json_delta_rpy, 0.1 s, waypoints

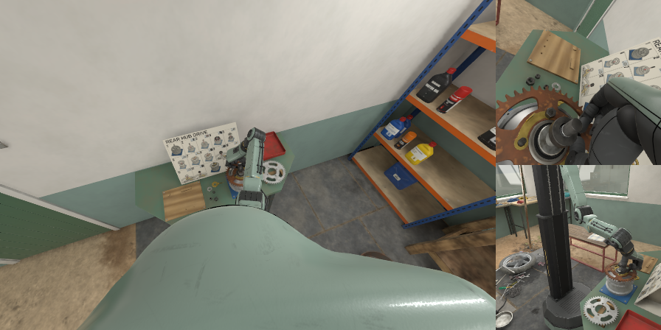R 623 -81 140, -1 -8 -100, 23 97 -8, 0, tips 22 41 129, 24 68 130, 8 52 89, -14 48 79. Base. Head -14 58. Camera 97 -16 993, 52 -13 -84, -24 -97 0

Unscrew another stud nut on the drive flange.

{"arm": {"position": {"x": -1.7, "y": 2.4, "z": 0.0}, "rotation": {"roll": -0.2, "pitch": 0.4, "yaw": 37.9}, "thumb": {"thumb_x": 0.9, "thumb_y": 7.2, "thumb_z": -3.0}, "index": {"index_x": 1.1, "index_y": -5.7, "index_z": -3.1}, "middle": {"middle_x": 0.0, "middle_y": 0.1, "middle_z": -6.6}, "ring": {"ring_x": 0.0, "ring_y": 0.1, "ring_z": -5.3}}}
